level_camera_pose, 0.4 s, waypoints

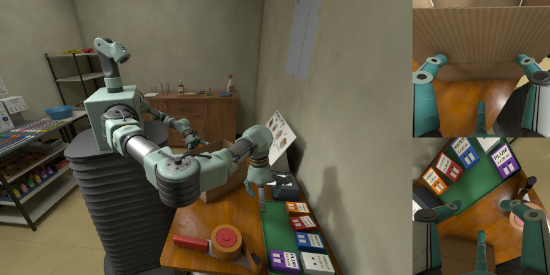R 189 492 504, 19 98 -3, -95 17 -25, 79, tips 0 -47 147, 41 24 147, -41 24 147. L -47 561 904, 47 53 -71, -57 -43 -70, 135, tips 0 75 147, 66 -38 146, -65 -38 147. Base. Camera 662, -1 44 90, 100 3 0
R547623376519598497405517475079t500500500i500500500m500500500 L488640476547553429443457430135t500500500i500500500m500500500 B500500500

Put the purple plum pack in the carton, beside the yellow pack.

R563636348527596494405528514079i501500500 L488640476547553429443457430136i500499500
